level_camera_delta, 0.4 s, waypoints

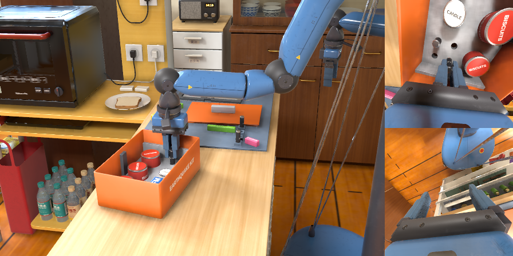R 504 587 1689, 0 100 0, -43 0 -90, 94. L -79 645 1234, 1 100 0, -97 1 24, 13. Base. Camera 707, -1 42 91, 100 3 0

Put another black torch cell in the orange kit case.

R500500500 L500512500500500500494 B500500500
